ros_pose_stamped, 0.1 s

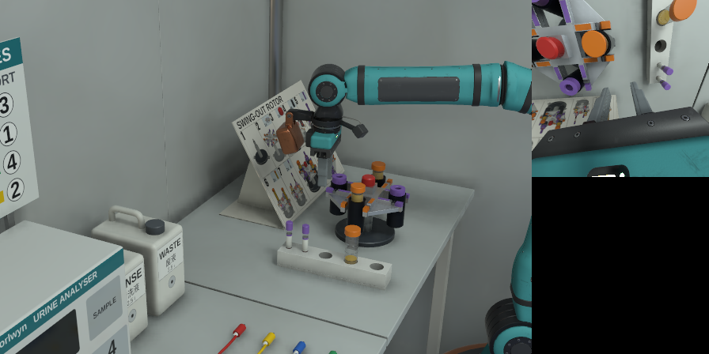R 508 195 1020, 0 -1 -100, -26 97 -1, 36. Camera -252 1646 1730, 49 -77 -40, -84 -54 1
pose: {position: {x: 0.5076, y: 0.1951, z: 1.0198}, orientation: {x: 0.130, y: -0.992, z: 0.004, w: 0.002}}
gripper: {position: 0.0357}

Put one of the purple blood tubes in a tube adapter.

pose: {position: {x: 0.5190, y: 0.2584, z: 0.9925}, orientation: {x: 0.130, y: -0.992, z: 0.000, w: 0.002}}
